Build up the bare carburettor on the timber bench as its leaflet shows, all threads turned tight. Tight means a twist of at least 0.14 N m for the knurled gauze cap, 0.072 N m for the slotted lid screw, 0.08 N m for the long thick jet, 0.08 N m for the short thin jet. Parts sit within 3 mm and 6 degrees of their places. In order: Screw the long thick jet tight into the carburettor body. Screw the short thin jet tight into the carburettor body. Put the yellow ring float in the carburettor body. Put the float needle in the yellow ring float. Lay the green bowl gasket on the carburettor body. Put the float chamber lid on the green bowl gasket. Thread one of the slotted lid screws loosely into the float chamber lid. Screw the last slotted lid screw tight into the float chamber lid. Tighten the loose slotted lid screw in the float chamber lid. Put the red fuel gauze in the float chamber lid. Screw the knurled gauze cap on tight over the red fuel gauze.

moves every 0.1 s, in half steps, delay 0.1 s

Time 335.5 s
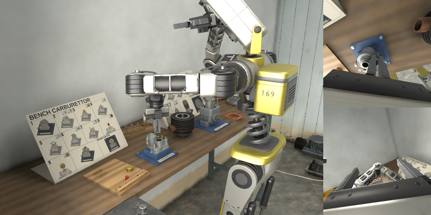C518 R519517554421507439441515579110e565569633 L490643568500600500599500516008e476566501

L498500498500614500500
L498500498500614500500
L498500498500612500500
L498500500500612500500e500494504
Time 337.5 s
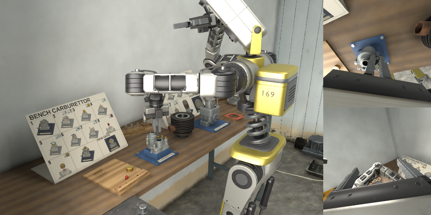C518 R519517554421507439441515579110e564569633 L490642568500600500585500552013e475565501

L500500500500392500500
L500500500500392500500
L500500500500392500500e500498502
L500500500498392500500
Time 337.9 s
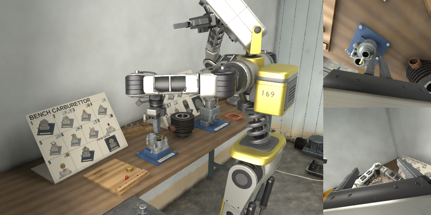C518 R519517554421507439441515579110e564569633 L489642568500600501520499598013e475566500

L500500500498392500500
L500500500500392500500
L500502498500394500500
L500504500500404500500
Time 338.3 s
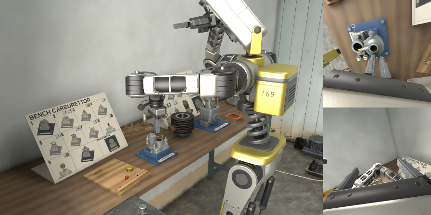C518 R519517554421507439441515579110e564569633 L489642568500600500443500582013e475567500

L500506502500420500500e500500502
L500504500500454500500
L500500500500484500500
hold
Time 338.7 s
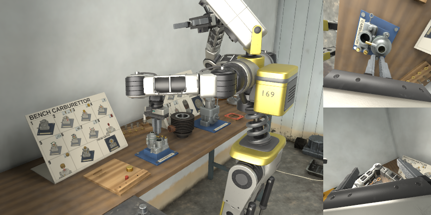C518 R519517554421507439441515579110e564569633 L490643568500600500416500555013e476567500

L500500500
L500500500500508500487
L500500500500548500500
L498500500500592500500
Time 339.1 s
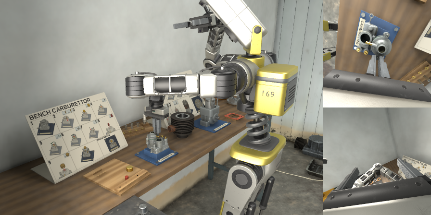C518 R520517554421507439441515579110e564569633 L490643568500600500420500560008e476567500

L500500500500610500500
L500500500500612500500
L500500500500614500500e500492504
L500500500500614500500
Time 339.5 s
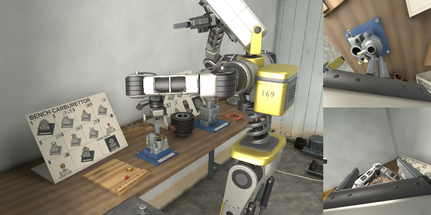C518 R519517554421507439441515579110e564569633 L490643568500600500490500599008e476567501

L500500500500614500500
L500500500502614500500
L500500500502614500500e500494502
L500500500500614500500
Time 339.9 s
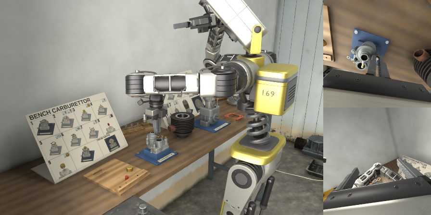C518 R519517554421507439441515579110e565569633 L490643568500600500569500572008e476566501

L500500500500614500500
L500500500500614500500
L500500500500614500500
L498500500500614500500e500494504
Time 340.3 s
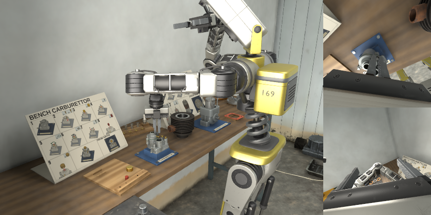C518 R519517554421507439441515579110e565569633 L490643568500600500600500495008e476565501

L498500500500614500500
L498500500500612500500
L498500500500612500500
L498500500500606500500e498490502
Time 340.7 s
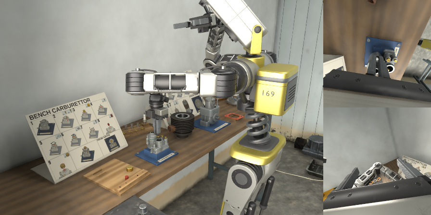C518 R520517554421507439441515579110e565569633 L490643568500600500552500415008e476565501

L498500500500566500500
L498500500500524500500
hold
hold
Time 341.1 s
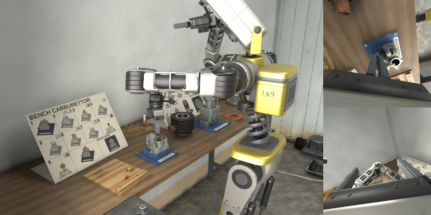C518 R520517554421507439441515579110e564569633 L490643568501600500524500403008e476563502

L498496500500466502510
L498494500500430502505
L500494500500408500500
L502498500500398500500
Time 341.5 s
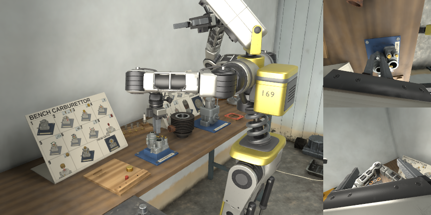C518 R519517554421507439441515579110e564569633 L489642568500600500556500417013e476563502

L502500500500394500500
L500500500500392500500
L500500500500392500500e500500502
L500502500500392500500
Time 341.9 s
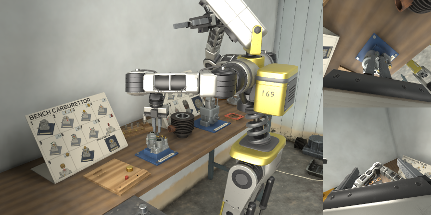C518 R519517554421507439441515579110e564569633 L489642568500600500600500493013e476564501

L500500500500392500500
L500500500500390500500
L500500500500392500500e500498502
L500500500500392500500
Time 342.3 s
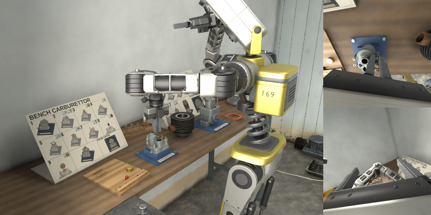C518 R519517554421507439441515579110e564569633 L490642568500600500573500568013e475565501

L500500500500392500500
L500502498500392500500
L500500500500392500500
L500500500500392500500e500498502
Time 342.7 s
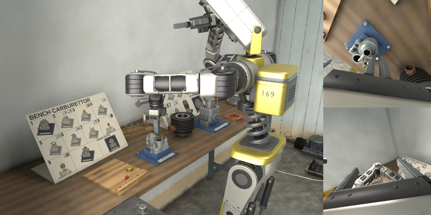C518 R519517554421507439441515579110e564569633 L489642568500600500510500599013e475566500

L500500500500392500500
L500500500500394500500
L500502500500404500500
L500506500500420500500
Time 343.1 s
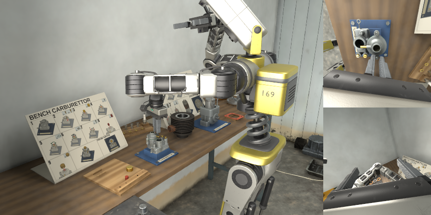C518 R519517554421507439441515579110e564569633 L489642568500600500435500576013e475566500

L500506500498452500500
L500502500
hold
hold
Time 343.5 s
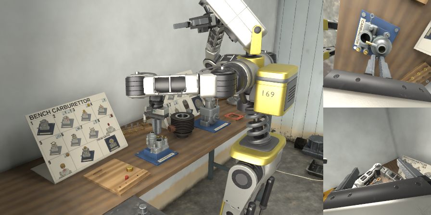C518 R519517554421507439441515579110e564569633 L490643568500600500416500554013e476567501

L500500500502548500487
L500500500500596500500
L500500500500612500500e500490506
L500500500500614500500
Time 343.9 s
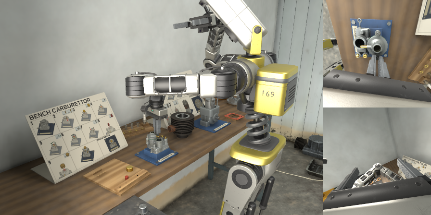C518 R519517554421507439441515579110e564569633 L490643568500600500449500586008e476567500

L500500500500614500500
L500500500500614500500
L500500500500614500500
L500500500500614500500
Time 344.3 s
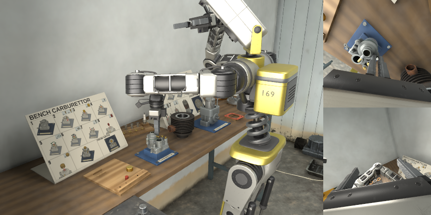C518 R519517554421507439441515579110e565569633 L490643568500600500532500595008e476566501

L500500500500614500500e500494504
L500500500500614500500
L500500500500614500500
L500500500500614500500
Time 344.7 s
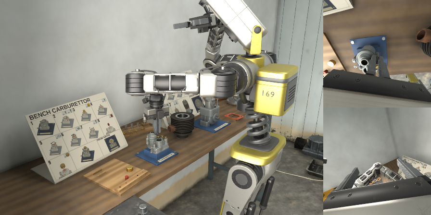C518 R519517554421507439441515579110e564569633 L490643568500600500596500527008e476565501

L500500500500614500500e500494504
L500500500500614500500
L500500500500614500500
L500500500500614500500
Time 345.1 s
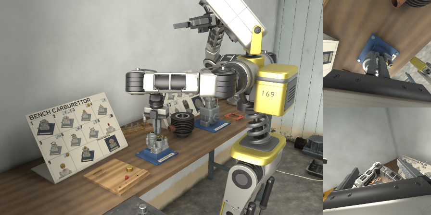C518 R519517554421507439441515579110e564569633 L490643568500600500588500453008e476564501

L500500500500614500500e500496502
L500500500500606500500
L500500500500566500500
hold
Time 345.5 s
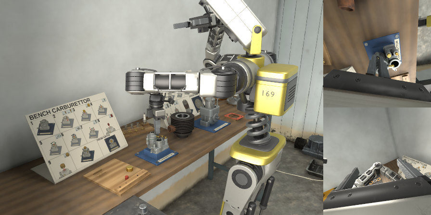C518 R519517554421507439441515579110e564569633 L490643568500600500529500404008e476564502

hold
hold
L500496500500466500510
L500492500500432500504
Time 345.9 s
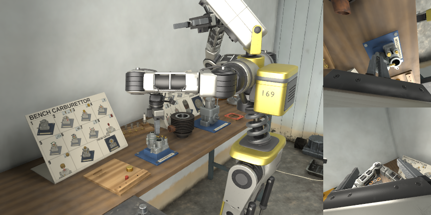C518 R519517554421507439441515579110e564569633 L490643568500600500528500404008e476564501

L500492500500410500500e498494498
L500498500500398500500e500494500
L500500500500394500500
L498500500500392500500
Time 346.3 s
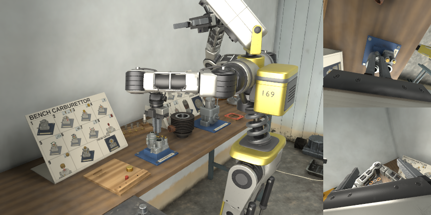C518 R519517554421507439441515579110e564569633 L490642568500600500584500445012e476563501

L498500500500392500500
L500500500500392500500
L500500500500392500500e500500502
L500500500500392500500
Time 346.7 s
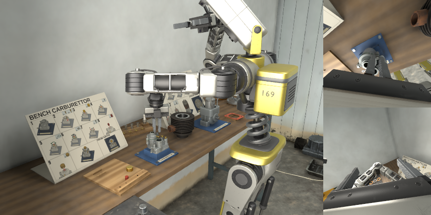C518 R519517554421507439441515579110e564569633 L489642568500600500594500533012e475564501

L500500500500392500500
L502502498500392500500
L500500500500392500500e500502500
L500500500500392500500
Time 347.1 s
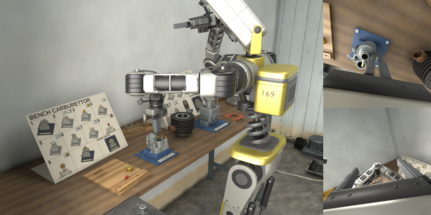C518 R519517554421507439441515579110e564569633 L490642568500600500549500587012e475565501

L500500500500392500500
L500500500500392500500e500498502
L500500500500392500500
L500500502500394500500
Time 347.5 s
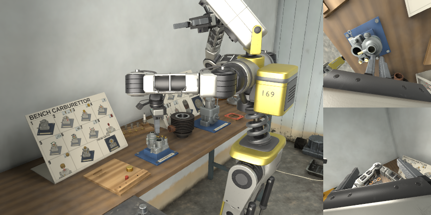C518 R519517554421507439441515579110e564569633 L490642568500600500470500595012e475565501

L500504500500404500500
L500506500500420500500
L500504500500454500500
hold
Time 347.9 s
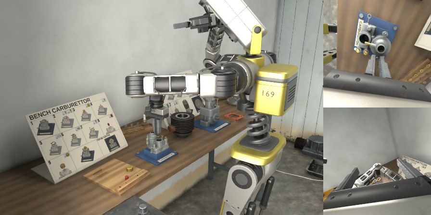C518 R519517554421507439441515579110e564569633 L490643568500600500418500557012e475567500

L500500500500498500500
hold
hold
L500500500500548500488
L500500500500596500500e500494504
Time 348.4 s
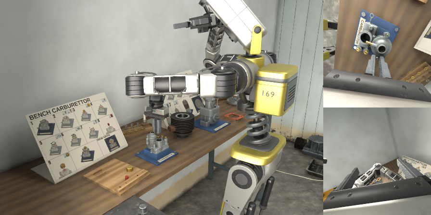C518 R519517554421507439441515579110e564569633 L490643568500600500416500555012e475567500

L500500500500612500500
L500500500500614500500
L500500500500614500500
L500500500500614500500e500494504
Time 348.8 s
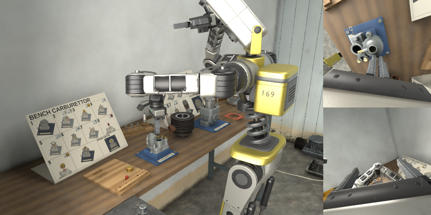C518 R519517554421507439441515579110e564569633 L490643568500600500480500598008e476566501

L500500500500614500500
L500500500500614500500
L500500500500614500500
L500500500500614500500e500494504
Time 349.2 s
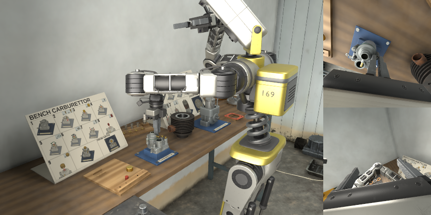C518 R519517554421507439441515579110e564569633 L490643568500600500561500579008e476565501

L500500500500614500500
L500500500500614500500
L500500500500614500500
L500500500500612500500e498490500
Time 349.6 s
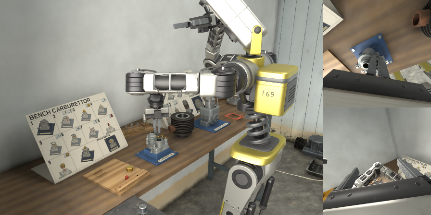C518 R519517554421507439441515579110e564569633 L490643568500600500600500505008e476565501

L500500500500612500500
L500500500500614500500
L500500500500614500500
L500500500500606500500
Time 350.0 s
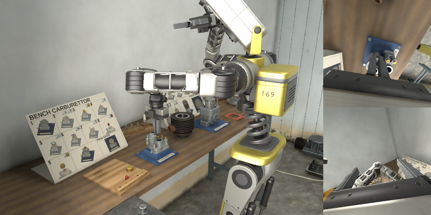C518 R519517554421507439441515579110e564569633 L490643568500600500569500428008e476564502

L500500500500566500500
L498500500500524500500
hold
hold
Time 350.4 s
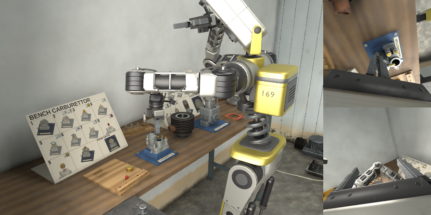C518 R519517554421507439441515579110e564569633 L490643568500600500524500403008e476564502

L498496500500466500510
L500494500500430500505e502490500
L500492500500408500500
L502498500500398500500
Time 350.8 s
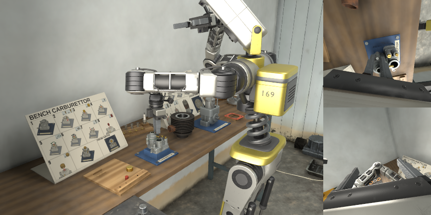C518 R519517554421507439441515579110e564569633 L489642568500600500548500412012e476563502

L500502500500394500500
L498500500500392500500
L500500498500392500500
L500500500500392500500e498496500
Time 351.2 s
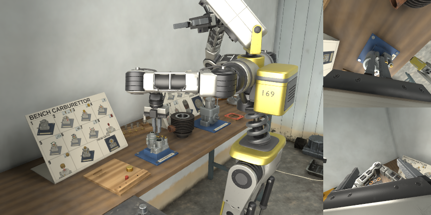C518 R519517554421507439441515579110e565569633 L489642568500600500599500483013e475564501

L500500500500392500500
L500500500500392500500
L500500500500392500500
L500500500500392500500
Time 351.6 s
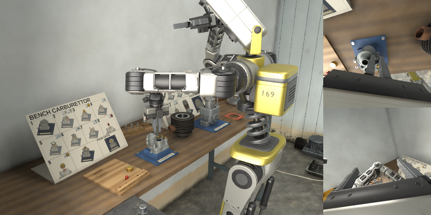C518 R519517554421507439441515579110e564569633 L490642568500600500586500552013e476564501

L500500500500392500500
L500500500500392500500e500498502
L500500500500392500500
L500500500500392500500
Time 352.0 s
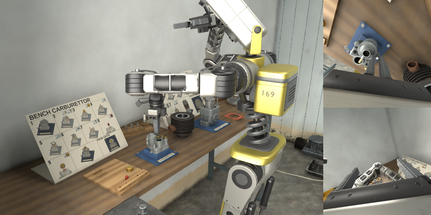C518 R519517554421507439441515579110e564569633 L489642568500600500511500599013e475565501

L500500498500392500500
L500500500500394500500
L500504500500404500500e500500502
L500508500500420500500
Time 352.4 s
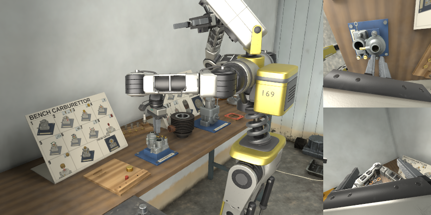C518 R519517554421507439441515579110e564569633 L490642568500600500443500582013e475566500

L500504502500454500500
L500502500500484498500
hold
hold
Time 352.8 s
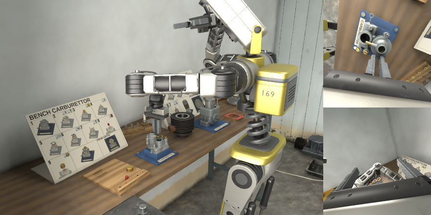C518 R519517554421507439441515579110e565569633 L489643568500600500416500555013e475566501

L500500500500550500488
L500500500500596500500
L500500500500612502500
L500500500500614502500e500492506
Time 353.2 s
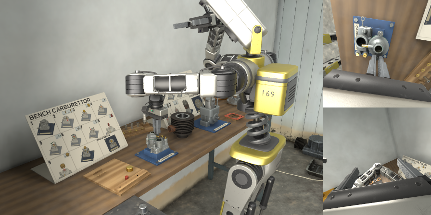C518 R519517554421507439441515579110e565569633 L490643568501600500441500580008e475566501

L500500500500614500500
L500500500500614500500
L502500500500614500500
L502500500500614500500
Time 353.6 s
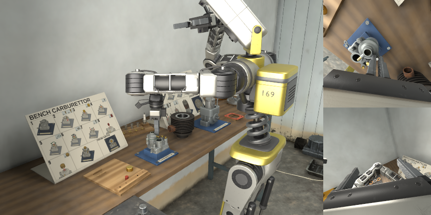C518 R519517554421507439441515579110e564569633 L489643568500600500523500597008e475565501

L502500500500614500500e500494504
L500500498500614500500
L500500498500614498500
L500500498500614498500
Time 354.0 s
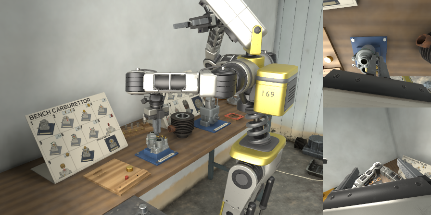C518 R519517554421507439441515579110e564569633 L490643568500600500589500546008e476564501

L500500498500612500500e498492504
L500500498500612500500
L500500498500614500500
L500500498500614500500
